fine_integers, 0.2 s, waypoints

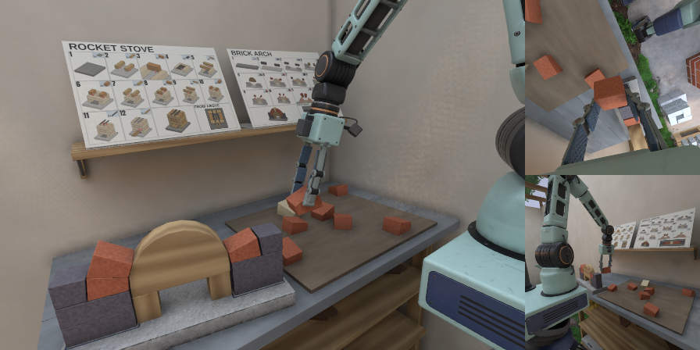R 402 117 999, 8 27 -96, -96 26 -1, 55. Base. Camera -68 524 1222, 81 -51 -27, -54 -84 -5
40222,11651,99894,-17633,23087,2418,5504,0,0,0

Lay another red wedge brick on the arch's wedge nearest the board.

40464,17370,100895,-18114,23085,2211,4616,6,5,2
